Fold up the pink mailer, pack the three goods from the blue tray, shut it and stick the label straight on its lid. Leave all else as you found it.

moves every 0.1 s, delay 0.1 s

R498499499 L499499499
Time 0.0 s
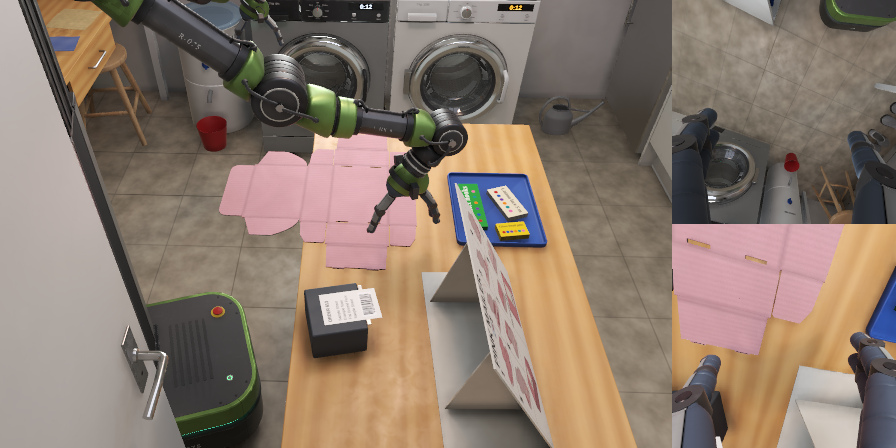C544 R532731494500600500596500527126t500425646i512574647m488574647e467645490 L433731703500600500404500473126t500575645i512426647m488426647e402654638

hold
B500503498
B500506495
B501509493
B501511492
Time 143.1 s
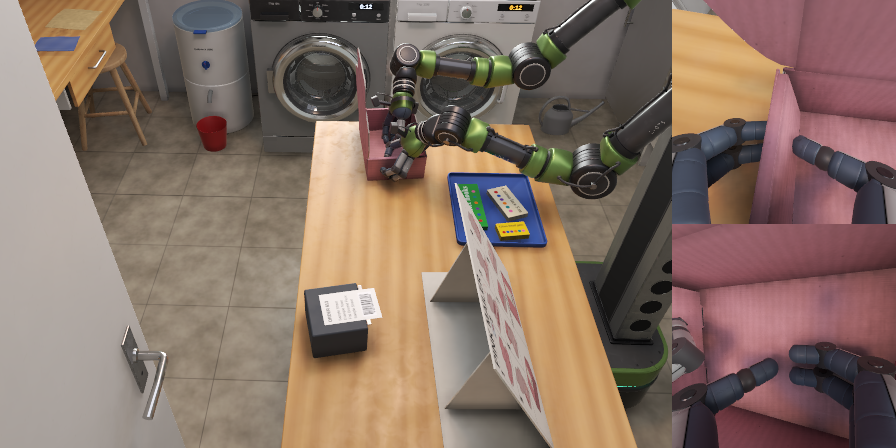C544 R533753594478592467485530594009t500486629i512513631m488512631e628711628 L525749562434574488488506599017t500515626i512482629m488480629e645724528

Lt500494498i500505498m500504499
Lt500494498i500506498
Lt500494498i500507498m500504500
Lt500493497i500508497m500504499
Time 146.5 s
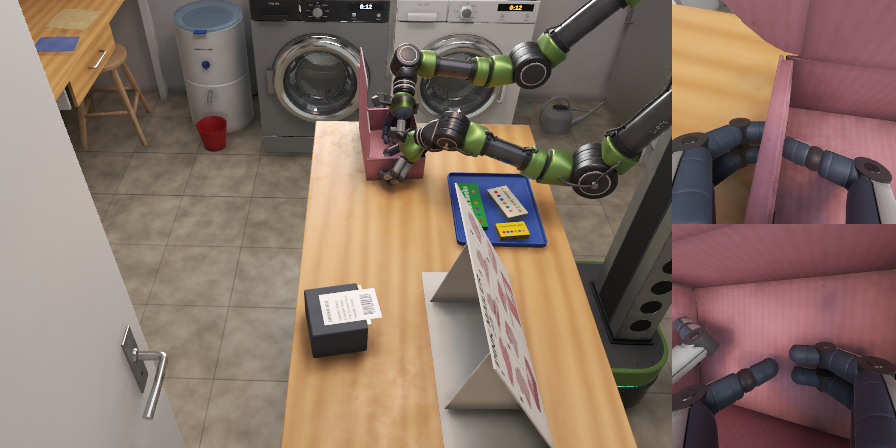C544 R533753593477591466484531594010t500486629i512513631m488513631e628711628 L524753562433573487487506599003t500505623i512485629m488485628e645724528

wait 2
Rm500512507 L502521499t500494498i500512495m500509497
L502515499t500497499i500506498m500504499
L502509499t500501500i500501500m500501500
L502504500t500502500i500499500m500499500
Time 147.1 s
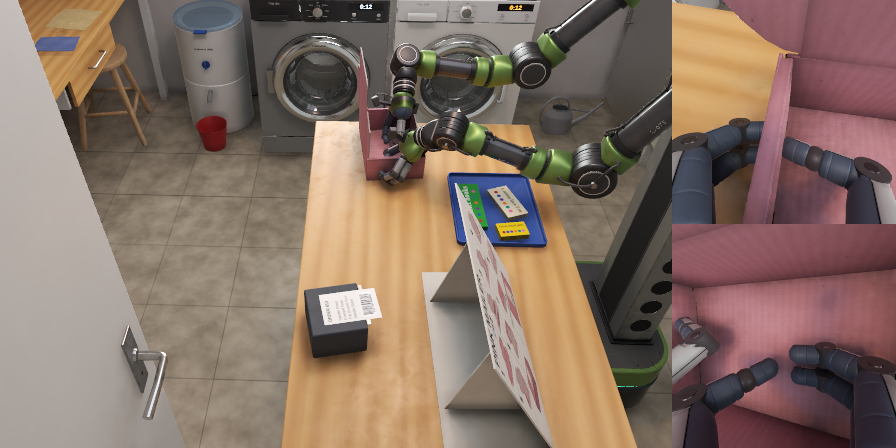C544 R533753594477591466484531594009t500486629i512513631m488512631e628711628 L524753562434574486487506599004t500505623i512485630m488484629e645724528

L501500500t500503500i500498500m500498500
L501498500t500503500i500497500m500497500
Lt500514503i500492500m500491500
L500499499t500516505i500491500m500490501
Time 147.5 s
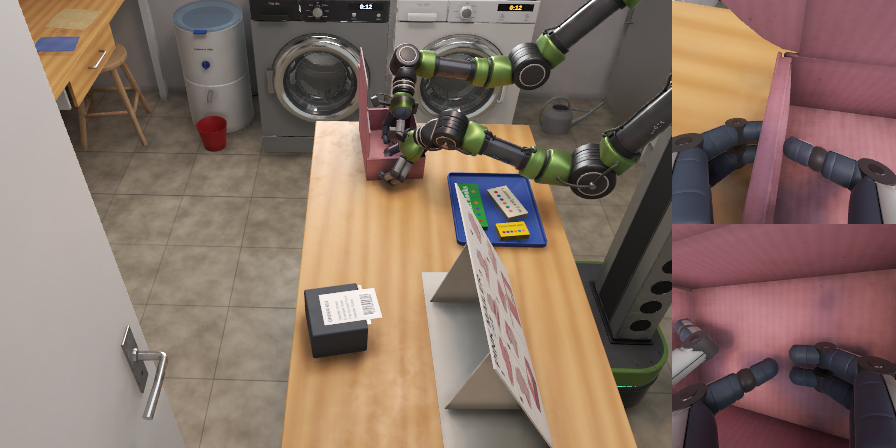C544 R533753594478592467485530594009t500486629i512513631m488512631e628711628 L525753562434574487488506599014t500511624i512480630m488480629e645724528

Li500495500m500494501
Lt500507503i500499500m500500501
hold
hold
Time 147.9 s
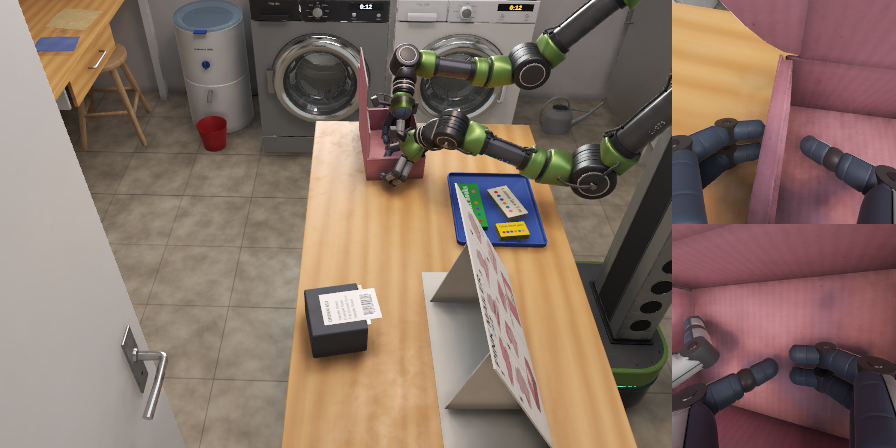C544 R533753594478592467484530594009t500486629i512513631m488512631e628711628 L525752561434574487488506599032t500524629i512476630m488475630e645724528

Rm500514508 Lt500501501
hold
L500502499
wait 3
Rm500515508 L499479500t500501500i500499500m500499500
L499458499
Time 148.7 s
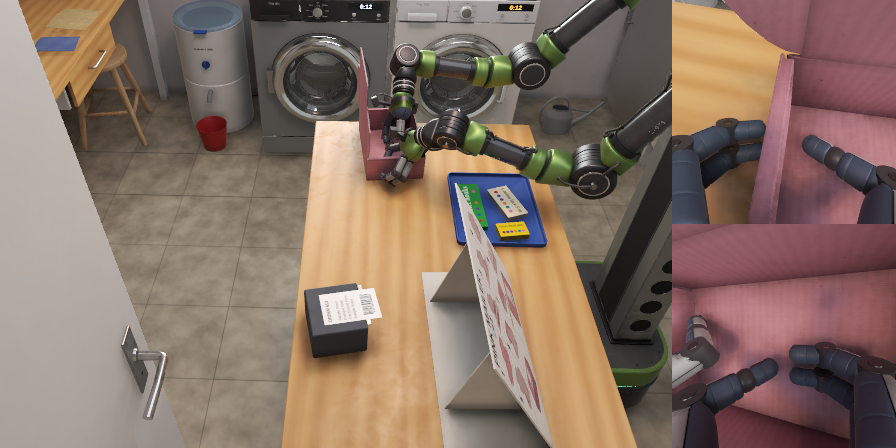C544 R533753594478592467485530594009t500486629i512513631m488512631e628711628 L525751561434574487488507599032t500525629i512476630m488476630e645724528

L499442498501502502500
L499443495503505503500
L499454491506509506500
L499466487508513509500
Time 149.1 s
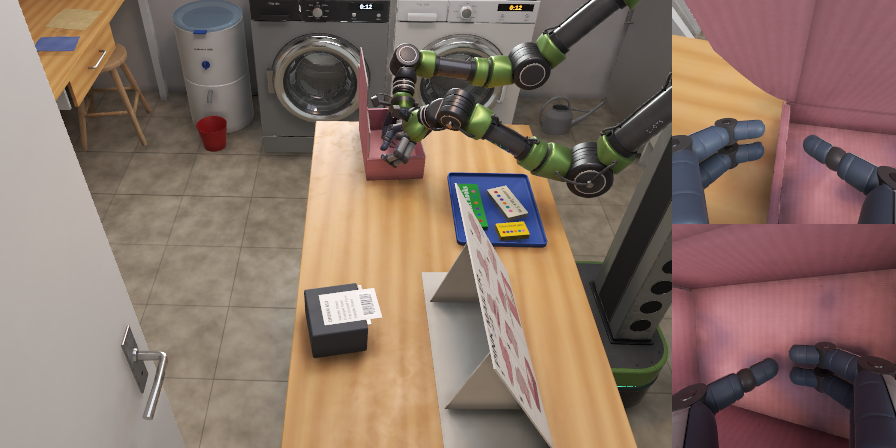C544 R533753594478592467484530594009t500486629i512513631m488512631e628711628 L524730560430571495495501600034t500526630i512475630m488475630e642723527

L500478484509515511500
L500484484510516512500
L500488483510516512500
L499490484511517512500
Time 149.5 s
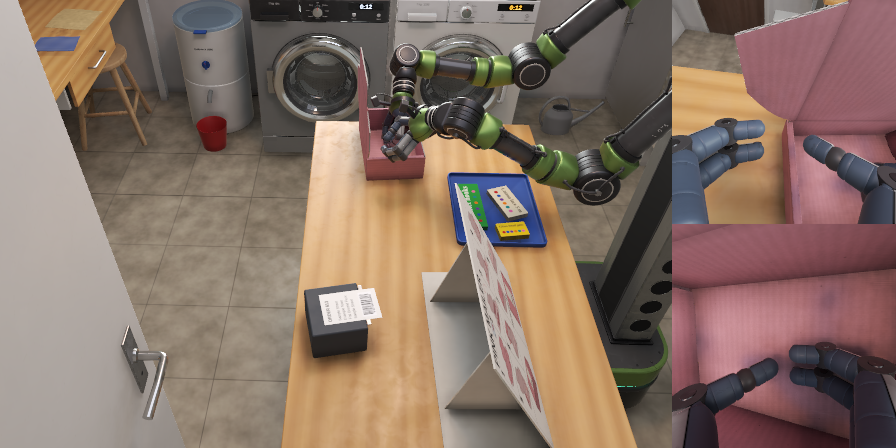C544 R533753594478592467484530594009t500486629i512513631m488512631e628711628 L525725555423562514512492599034t500526630i512475630m488475630e645724521

Rm500515508 L499491484511517512500
L499492484511516512500
L497493484510516512500
L495493484510516512500
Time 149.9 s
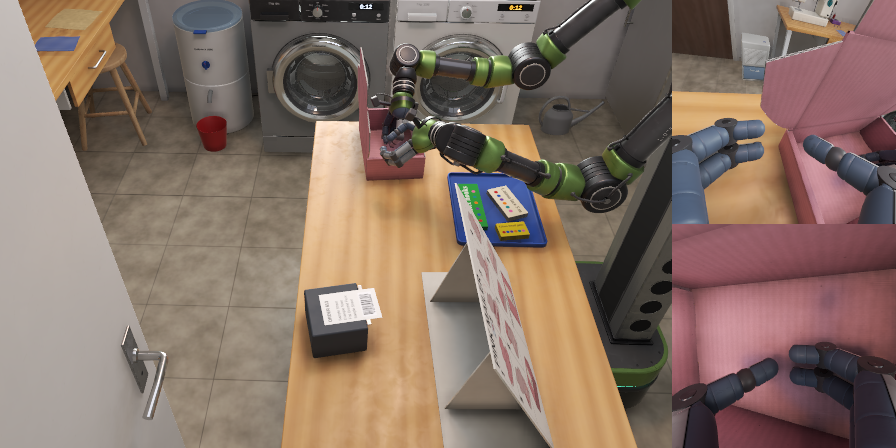C544 R533753594478592467484530594009t500486629i512513631m488512631e628711628 L524721550420547537533483593034t500526630i512475630m488475630e645725516

L490494485510516512500
L484494488510515512500
L469498494508512510500
L459501500506509507500
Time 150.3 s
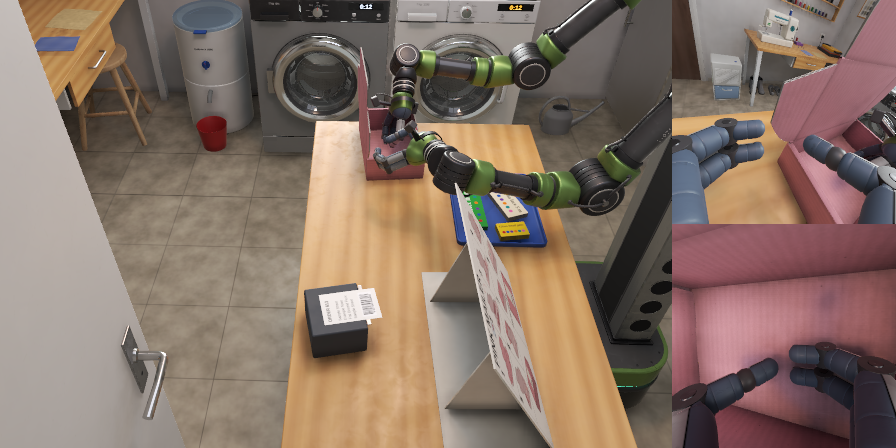C544 R533753594478592467484530594009t500486629i512513631m488512631e628711628 L519719546423530556551478583034t500526630i512475630m488475630e637720511

Rm500515508 L465502503
hold
hold
L499501501500500500500
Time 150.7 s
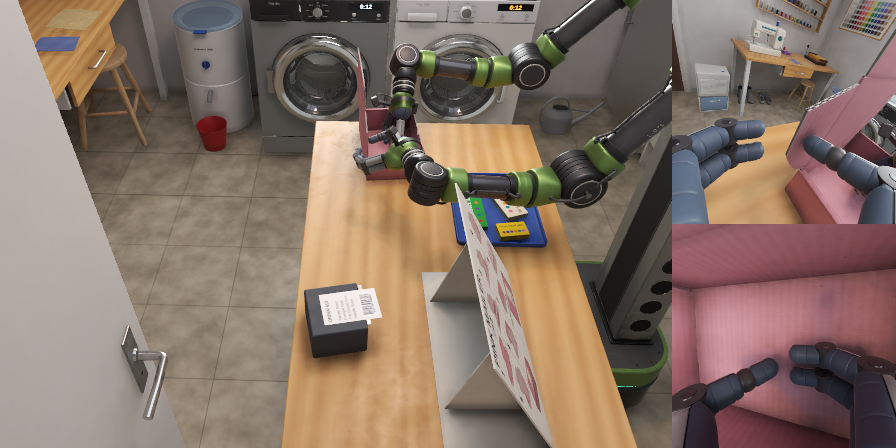C544 R533753594478592467485530594009t500486629i512513631m488512631e628711628 L511719547424526560556478580034t500526630i512475630m488475630e628715510

hold
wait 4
L498501501
hold
hold
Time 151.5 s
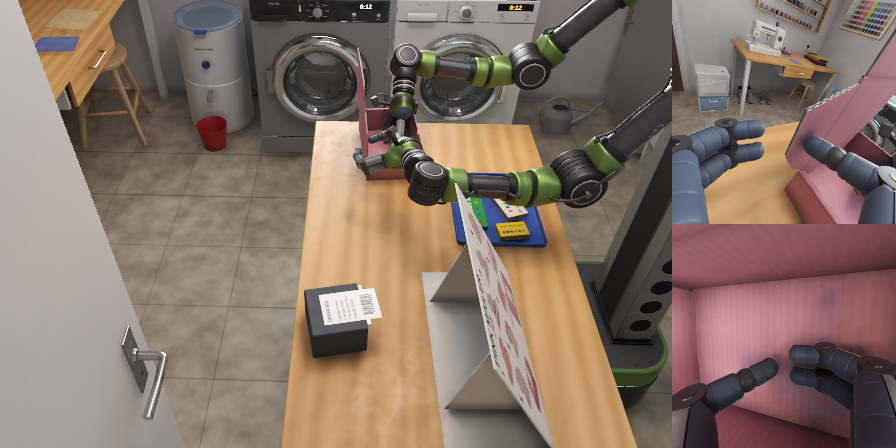C544 R533753594478592467484530594009t500486629i512513631m488512631e628711628 L511719547425526560556478580034t500526629i512475630m488475630e628714510

hold
L499502512
L501502522
L508503527500499500500
L516502523499498500500
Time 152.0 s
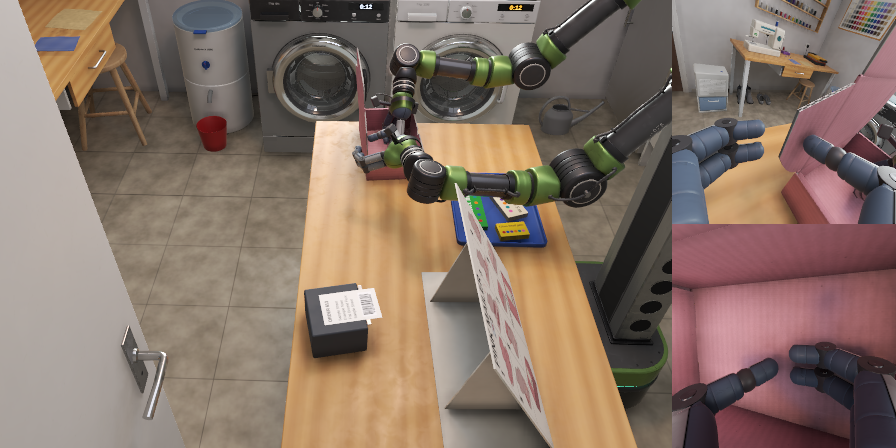C544 R533753594478592467485530594009t500486629i512513631m488512631e628711628 L511720553424526560556478580034t500526629i512475630m488475630e629715512

L523501517499497500500
L528501513499496500500
L529502514499496500500
L528501517499497500500m500502500
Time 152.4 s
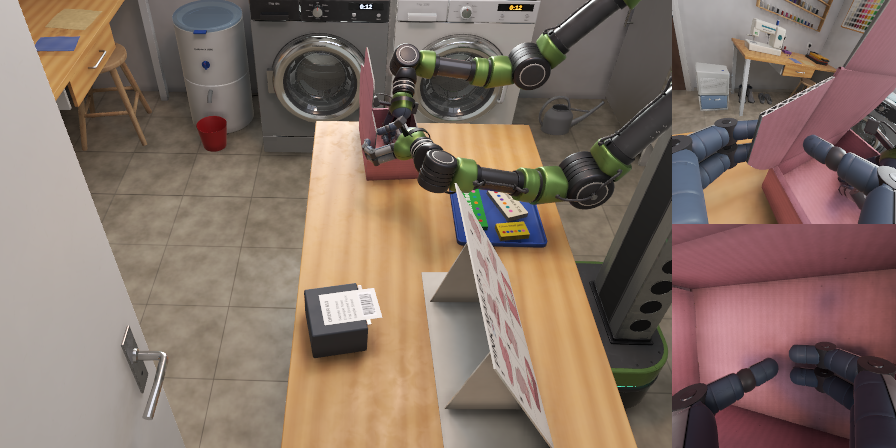C544 R533753594478592467485530594009t500486629i512513631m488512631e628711628 L519720557422527557553479582035t500526629i512475630m488473631e639722515

L523501523499498500500
Rm500515508 L517501529m500506499
L509501533m500507498
L501502534m500507498
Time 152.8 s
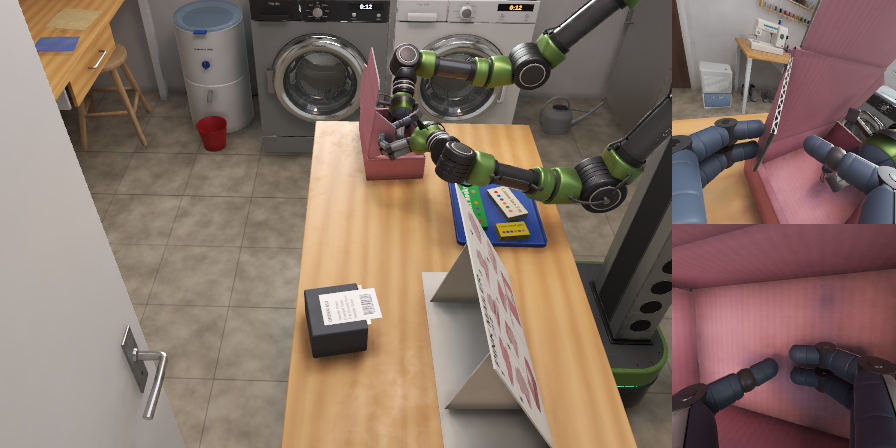C544 R533753594478592467484530594009t500486629i512513631m488512631e628711628 L526720565421528554550480584036t500526629i512474630m488471632e646725518

L493502534m500506498
L486503532i500503500m500502499
L479503528i500504500m500499500
L475502523m500498501
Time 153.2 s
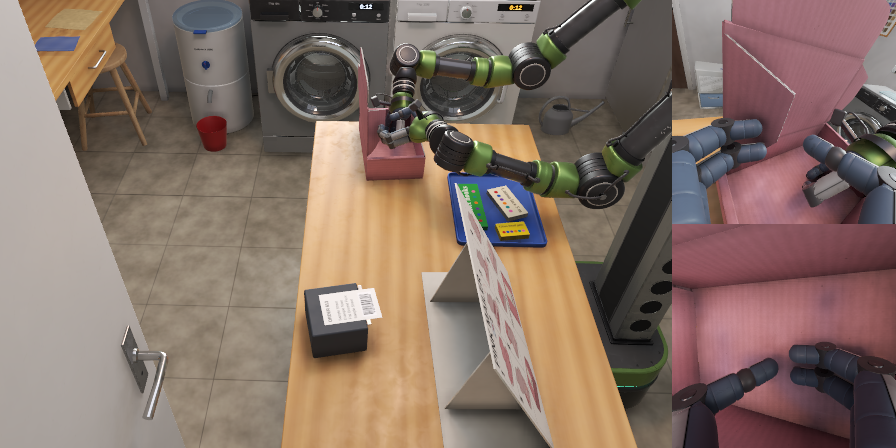C544 R533753594478592467484530594009t500486629i512513631m488512631e628711628 L524721576421527554550480584033t500526629i512474630m488477630e643723522

L473501516i500503501m500498501
L474501511
L482501505
L492501502
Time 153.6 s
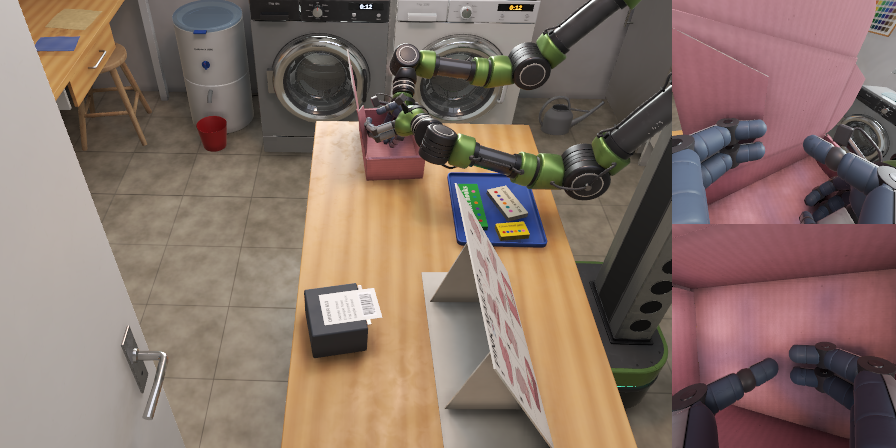C544 R533753594478592467484530594009t500486629i512513631m488512631e628711628 L516721581421527554550480584033t500526629i512476631m488476631e635719524

L507500501i500499500
L521499501
L535496500499499500500
L544493497499497500500i500499500
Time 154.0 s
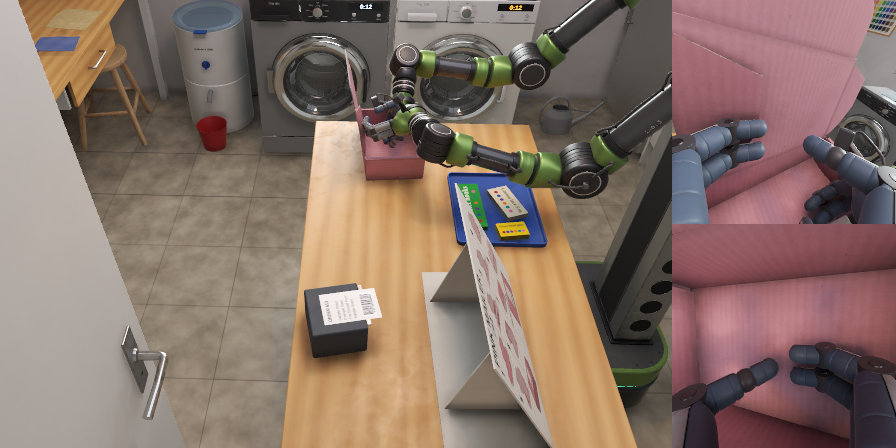C544 R532753594478592467485530594009t500486629i512513631m488512631e628711628 L521720582420528554550480584033t500526629i512476631m488476631e640722523

L548489493498494500500i500499500
L547487491497492499500
L532489492498493500500i500499500
L516494496499496500500
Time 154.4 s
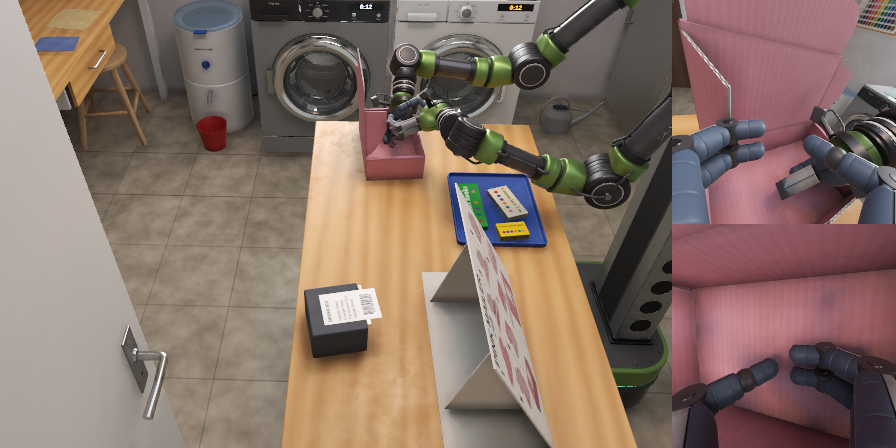C544 R532753594478592467484530594009t500486629i512513631m488512631e628711628 L536717579417530547544482588034t500526629i512475631m488476631e656729522

hold
hold
L499501500
hold
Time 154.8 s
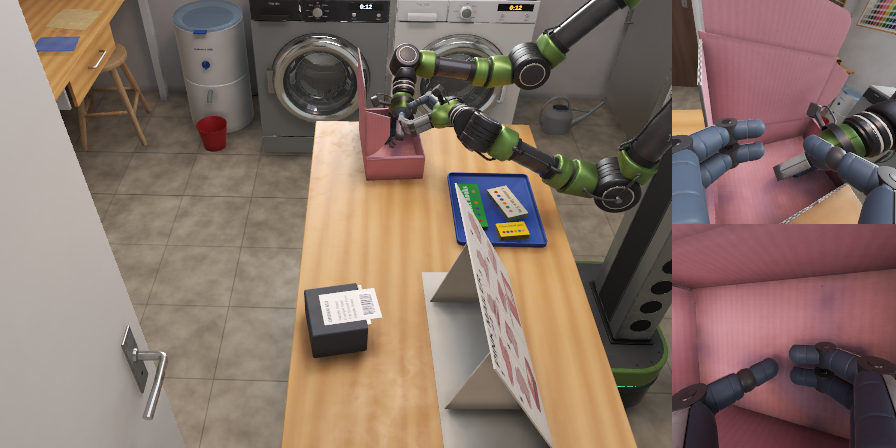C544 R532753594478592467484530594009t500486629i512513631m488512631e628711628 L538716578416530545542483589034t500526629i512475631m488476631e658729522

hold
R502494498t500494500i500506500m500521507 Lt500494500i500506500m500506500
R502472499t500488500i500512500m500530506 Lt500493500i500507500
R501450503496500501500m500531504 Lt500495498i500504499m500503499
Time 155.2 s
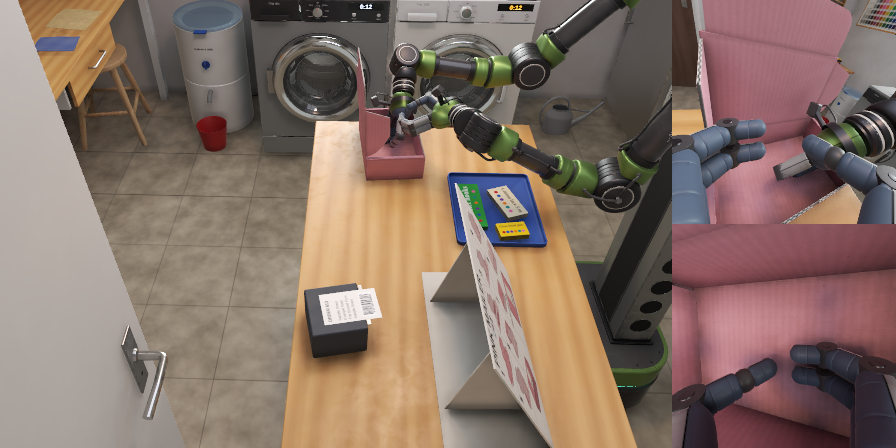C544 R533751593479592466484531594023t500481629i512518631m488525636e628711628 L537716578416530545542482589026t500522629i512479631m488479631e658729522

R502437509496500504500m500513499 Lt500498500i500503500m500503500
R506441518495499509500t500497500m500492495 L503498501500500499500t500495500i500505500m500505500
R508453527493498514500m500486495 L502500501500499496500t500496501
R508467535492497518500m500488496 L499504503499499489500t500496500i500505500m500505500
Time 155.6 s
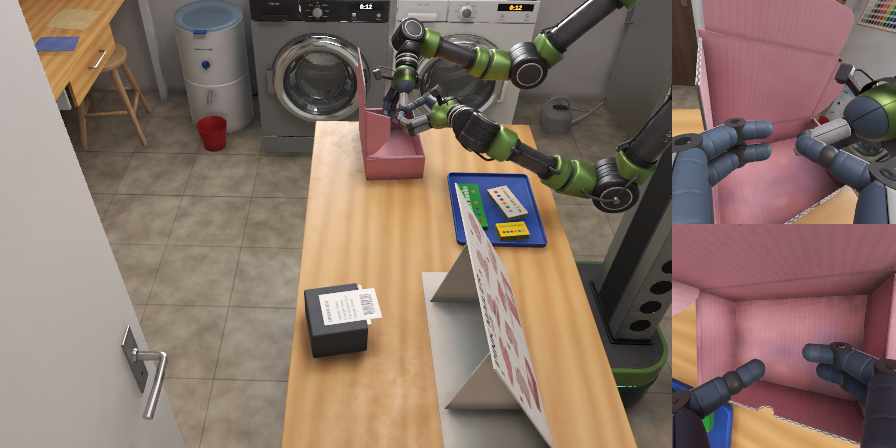C544 R533731598471587461481535592037t500474629i512525631m488532633e629712631 L537716578416531545542482589016t500517629i512484631m488484631e657729522

R507477539491496520500 L496508504498498483500t500496498i500503499m500503499
R507484541491495521500m500497499 L495509505498497479500t500491495i500507497m500507497
R507486540491495521500 L495509505498497477500t500498499i500502499m500501499
R504487538491495521500 L496509505498497476500t500496499i500504499m500504499
